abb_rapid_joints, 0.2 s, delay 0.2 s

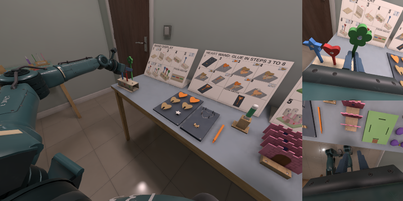R joints 136 61 -108 111 -61 104 -130, 368 -280 231, -1 1 -100, 0 -100 -1, 29. L joints 98 64 -100 65 121 -27 -29, 687 467 159, 87 -22 -44, -24 -97 0, 7. Torso joints 247. Base. Head 25 36. Camera 109 37 411, 73 34 -59, 42 -91 0
T_ROB_R: MoveAbsJ [136.1,61.0,-107.8,110.9,-60.7,104.0,-130.2], vmax, fine, tool0;
T_ROB_R: g_MoveTo 28.5;
T_ROB_L: MoveAbsJ [97.5,63.5,-100.4,65.0,120.5,-27.0,-29.2], vmax, fine, tool0;
T_ROB_L: g_MoveTo 7.5;
Set_torso [246.8];
Set_base [0.0,0.0,0.0];
Set_head [25.1,35.9];

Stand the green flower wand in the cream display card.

T_ROB_L: MoveAbsJ [96.2,64.0,-99.0,64.8,122.2,-27.2,-31.4], vmax, fine, tool0;
T_ROB_L: g_MoveTo 0.4;
